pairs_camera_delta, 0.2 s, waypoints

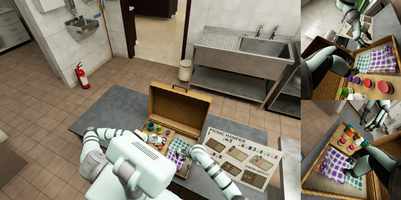R 196 381 1043, 5 72 70, -71 -46 53, 22, tips 13 22 104, 18 57 105, 3 57 105. L 64 296 1042, 24 58 78, -94 33 4, 22, tips 13 -22 105, 18 -57 105, 3 -57 105. Base. Camera 1944, -5 -71 -70

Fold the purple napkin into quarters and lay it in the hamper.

R: position x=-7 y=+17 z=+5 rotation rx=-0.1 ry=-3.4 rz=-3.0 grip=+1 thumb thumb_x=+0 thumb_y=-1 thumb_z=+0 index index_x=+0 index_y=+0 index_z=+0 middle middle_x=+0 middle_y=+0 middle_z=+0 | L: position x=+0 y=+0 z=+0 grip=-1 thumb thumb_x=+0 thumb_y=+0 thumb_z=+0 index index_x=+0 index_y=+0 index_z=+0 middle middle_x=+0 middle_y=+0 middle_z=+0 | base forward=+0 left=+0 turn_left=+0.0
